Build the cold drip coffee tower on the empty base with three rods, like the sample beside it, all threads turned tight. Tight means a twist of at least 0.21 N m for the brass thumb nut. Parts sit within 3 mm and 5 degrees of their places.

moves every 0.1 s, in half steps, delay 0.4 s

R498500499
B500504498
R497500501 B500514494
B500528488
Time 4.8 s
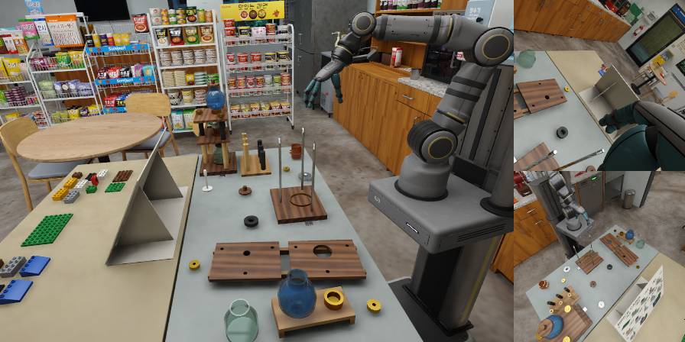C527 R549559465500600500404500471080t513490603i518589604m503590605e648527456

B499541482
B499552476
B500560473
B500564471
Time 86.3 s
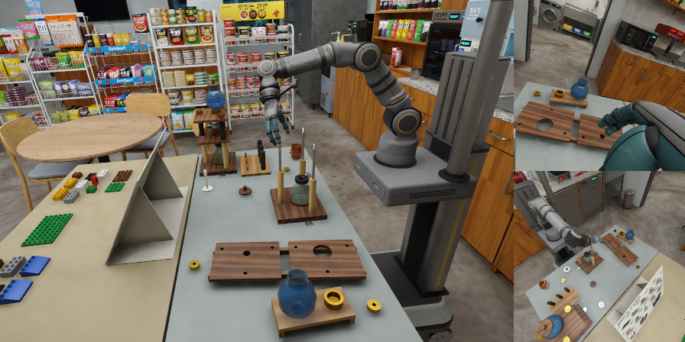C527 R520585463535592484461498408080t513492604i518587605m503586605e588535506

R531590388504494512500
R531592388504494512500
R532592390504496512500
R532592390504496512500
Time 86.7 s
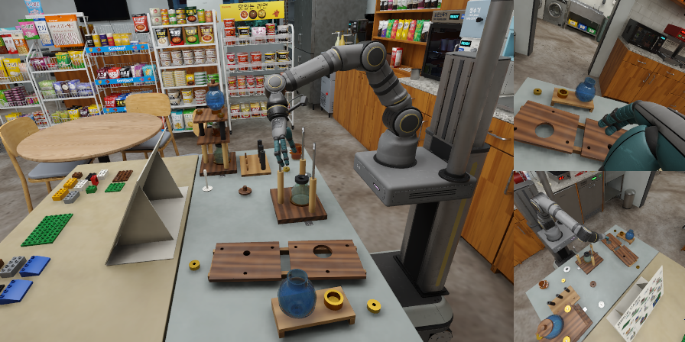C527 R524598446531594487464499407080t513492604i518587605m503586605e588535500

R532592390504496512500
R531590388504494512500
R530590390504494512500e483550428
R531588394502494511500
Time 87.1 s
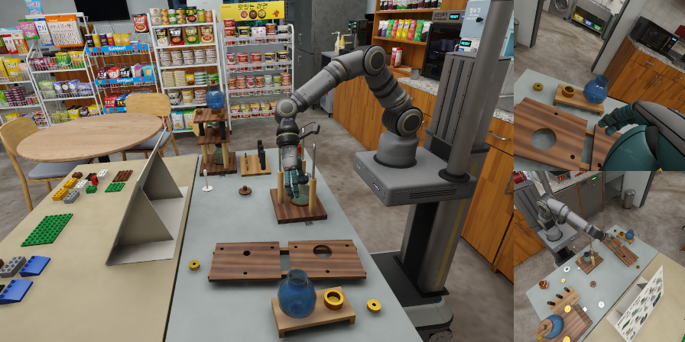C527 R529613428525596491468500405080t513492604i518587605m503586605e585539493

R527578406502496511500
R523564421501496509500
R517548440502498507500
R512534460501498504500
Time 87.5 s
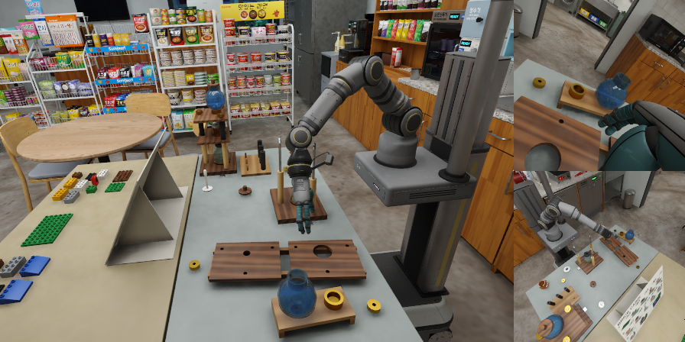C527 R534628409519598495471500404080t513492604i518587605m503586605e582547482

R505518479
hold
R501500498
hold
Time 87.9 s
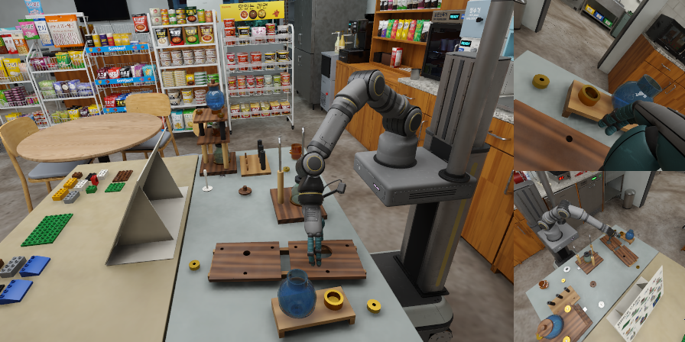C527 R537638397515599496473500404080t513492604i518587605m503586605e581553475

hold
hold
hold
hold
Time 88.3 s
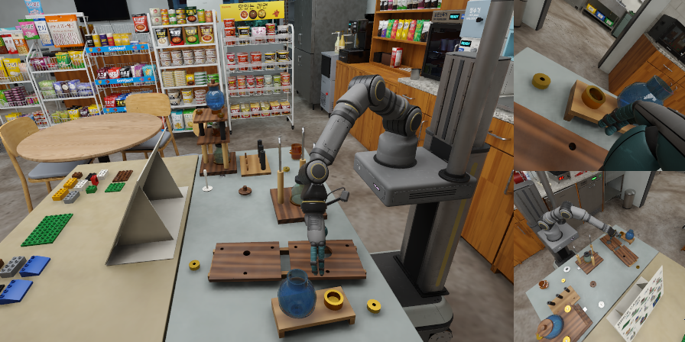C527 R538640394514599496473500404080t513492604i518587605m503586605e581555473

R499498504
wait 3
R499518502t500501500i500499500
R499536502
R499546502
R499542502
R501528503
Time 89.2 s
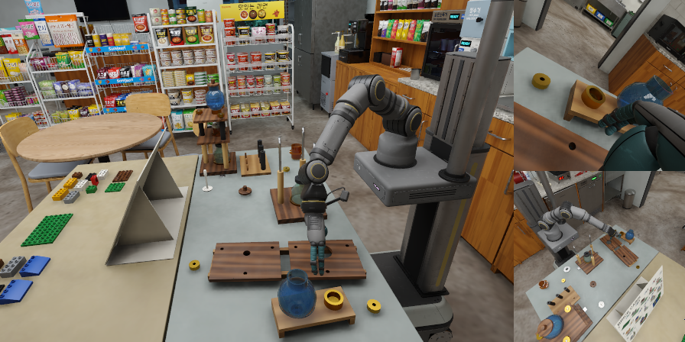C527 R538640395514599496473500404080t513492604i518586605m503586605e581555473

hold
hold
hold
hold
